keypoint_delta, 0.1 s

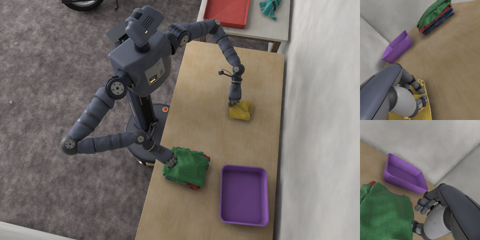R -78 1410 478, 27 95 -15, 83 -31 -46, 20, tips 15 29 124, 21 65 126, 4 65 125, -13 64 121, -27 66 109. L 277 1562 897, -4 97 -24, 18 24 95, 0, tips 16 -39 123, 16 -57 125, 6 -44 70, -10 -42 59, -22 -40 54. Base. Camera 2382, -2 89 45, 100 2 0

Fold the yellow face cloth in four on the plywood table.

R500500500504499498496501502t500499500i500500500m500500500r500500500l500500500 L499499498502504513497497486t499513502i499490500m500500504r500501502l500500502 B500500500
